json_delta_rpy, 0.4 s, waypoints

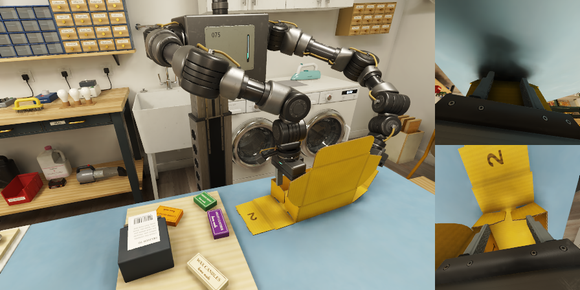R 531 -26 840, 2 7 -100, -99 12 -1, 76. L 560 264 802, 4 -55 -84, 98 -14 14, 54. Base. Camera 963 -462 1304, -81 37 -45, 44 90 -5

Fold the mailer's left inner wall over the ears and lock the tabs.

{"right": {"position": {"x": 0.1, "y": -1.3, "z": -11.9}, "rotation": {"roll": 0.2, "pitch": 0.8, "yaw": 0.0}, "grip": 0.70}, "left": {"position": {"x": 0.4, "y": -44.7, "z": 40.0}, "rotation": {"roll": 16.0, "pitch": -29.0, "yaw": -20.3}, "grip": 0.50}, "base": {"forward": 0.1, "left": 0.0, "turn_left": 0.0}}
